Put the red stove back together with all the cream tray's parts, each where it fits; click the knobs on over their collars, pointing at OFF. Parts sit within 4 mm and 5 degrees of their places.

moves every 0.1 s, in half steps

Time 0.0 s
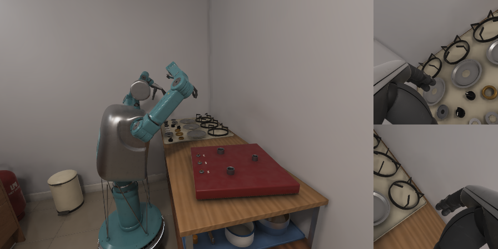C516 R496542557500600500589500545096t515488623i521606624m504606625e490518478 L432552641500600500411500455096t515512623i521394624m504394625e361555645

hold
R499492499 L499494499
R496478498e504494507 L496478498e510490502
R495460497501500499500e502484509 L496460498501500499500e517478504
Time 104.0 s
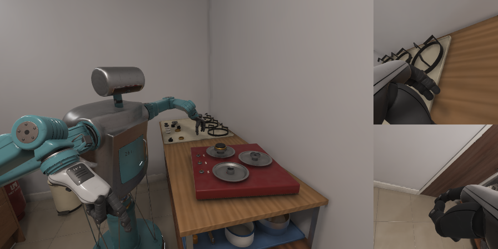C516 R448574325500600500588500453000t532578595i529610621m505540564e361556327 L514602543501600500447500415060t515491625i521416626m504416626e457554581

L430522587500466503500e404512527
L430524587501466501500e400514520
L432526585501466501500e402500513
L430526584501466501500e403484506
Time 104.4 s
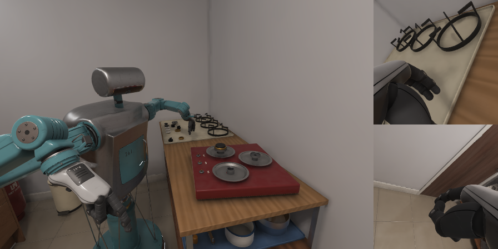C516 R448574325500600500588500453000t532578595i529610621m505540564e361557327 L498607562500600500470500405060t515491625i521416626m504416626e435556585

L432528585500466500500e405484499
L433532584500468500500e410492492
L436532579501470501500e423494489
L447528564501474501500e442496490
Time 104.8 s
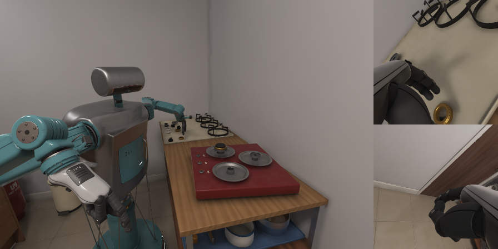C516 R448574325500600500588500453000t532578595i529610621m505540564e361556327 L484614579500600500494500400060t515491625i521416626m504416626e416553584

L462520545500482500500
L482512524501490499500
L494504508
hold
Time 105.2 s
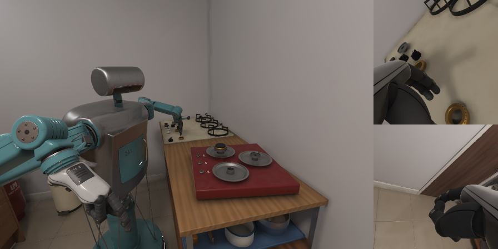C516 R448574325500600500588500453000t532578595i529610621m505540564e361556327 L478617585500600500503500400060t515491625i521416626m504416626e411553583

hold
L500518500t500497500i500502500m500503500
L501534501t500498500i500501500m500501500
L501538501t501492500i500504500m500503500
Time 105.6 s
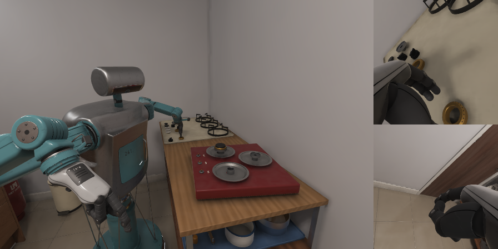C516 R448574325500600500588500453000t532578595i529610621m505540564e361556327 L478620586500600500503500400057t515490625i521417626m504417626e412553583

L500534500499500501500t500499500i500501500m500501500
L499528499t500494499i500504499m500503499
L500522500t500501500i500501500m500501500
L500512500t500501500
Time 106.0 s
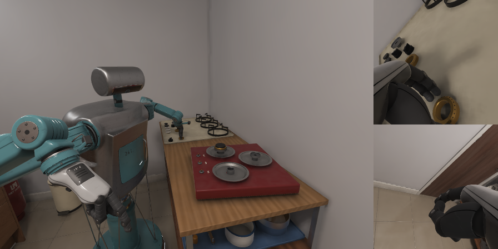C516 R448574325500600500588500453000t532578595i529610621m505540564e361556327 L478626586500600499503499400049t515485624i521420625m504420625e414554583

hold
hold
L500500500t500497500i500503500m500503500
Lt500495500i500505500m500505500
Li500505500m500505500
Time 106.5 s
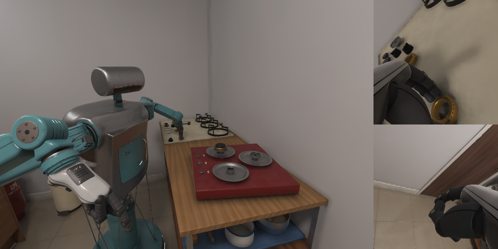C516 R448574325500600500588500453000t532578595i529610621m505540564e361556327 L478627586500600499503499400047t515484625i521422626m504422626e414554584

Lt500496500i500505500m500506500
Lt500496500i500506500m500506500
Lt500501500i500503500m500506500
Li500501500m500506500
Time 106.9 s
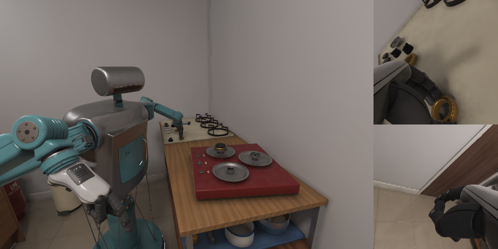C516 R448574325500600500588500453000t532578595i529610621m505540564e361556327 L478627586500600499503499400040t515482625i521426626m504428626e414554584

Lt500495499i500503499m500501499
Lt501488498i500507499m500501499
Lt501484497i500509498m500502498
L501496499
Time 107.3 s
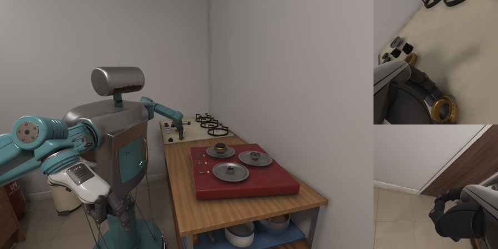C516 R448574325500600500588500453000t532578595i529610621m505540564e361556327 L478627585500600499503499400038t515481624i521427626m504429625e414554584

L504472496500502500500i500510498m500504499e493502498
L509446489500504500500t501486498e487500498
L524434470500512500500i499510498e507498502
L543434449500522500500t501485498m501505499e535498506
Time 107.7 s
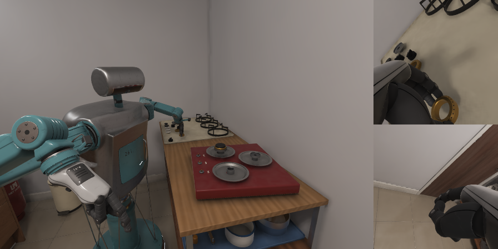C516 R448574325500600500588500453000t532578595i529610621m505540564e361556327 L481617582500600499498499400037t515481624i522427625m504429625e414554583

L556442434501526501500i499511498e562490512
L559452425500528500500e577486509
L562462420500530500500t502484497
L565468420500532500500
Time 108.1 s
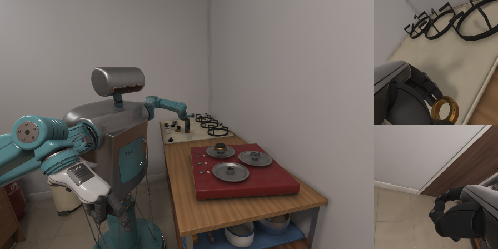C516 R448574325500600500588500453000t532578595i529610621m505540564e361557327 L494606567500600500478500403037t515481625i521428626m504430625e429552585

L565474420500532500500
L565476420500532500500
L564478419499532501500
L567480419497532500500
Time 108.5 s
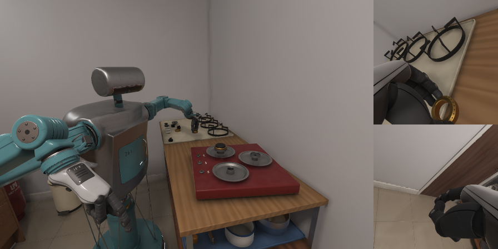C516 R448574325500600500588500453000t532578595i529610621m505540564e361557327 L508601550499600500455500411037t515481625i521428626m504430625e450553583

L567482419499532499500
L565484417499532499500
L565486417500532500500
L567486419500532500500e576496456
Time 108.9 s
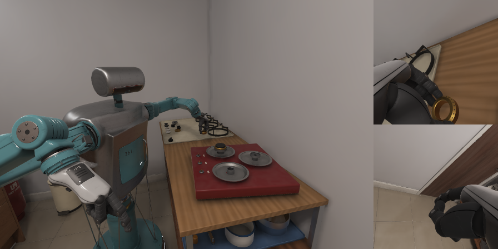C516 R448574325500600500588500453000t532578595i529610621m505540564e361557327 L522598532499600500435499424037t515481625i521428626m504430625e469554576

L567488419499534499500e568492453
L567488416499534499500e564492451
L567490416499532499500
L567490419499532499500
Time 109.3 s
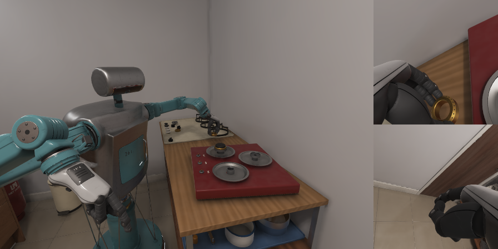C516 R448574325500600500588500453000t532578595i529610621m505540564e361557327 L537595514499600500418499442037t515481625i521428626m504430625e484553565

L565494417499534499500
L565496417499534499500
L568496417499532499500
L568496417499532499500
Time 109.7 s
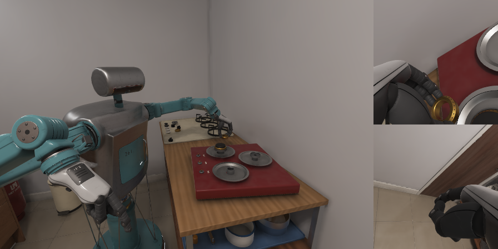C516 R448574325500600500588500453000t532578595i529610621m505540564e361556327 L552594497499600500407499464037t515481625i521428626m504430625e495553552

L565498417499532499500
L565500417499534499500
L568502417499534499500
L568504417499532499500
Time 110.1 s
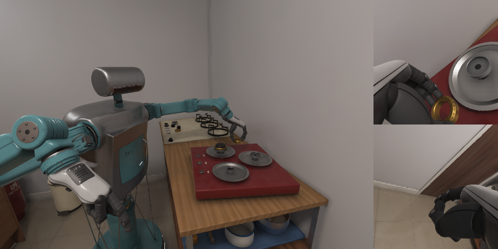C516 R448574325500600500588500453000t532578595i529610621m505540564e361556327 L566594479498600500401498488037t515481625i521428626m504430625e503554537

L567506419499532499500
L564508424497530497500e519500419
L550508439497524497500e511498434
L535506458500518497500
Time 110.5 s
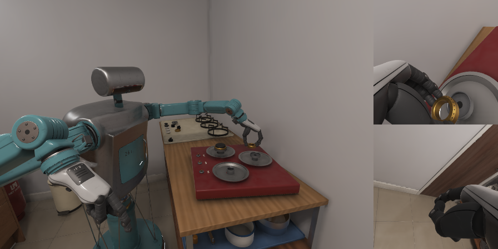C516 R448574325500600500588500453000t532578595i529610621m505540564e361556327 L579595463499600500400499509037t515481625i521428626m504430625e507554520

L520506480500510497500
hold
hold
L500500500
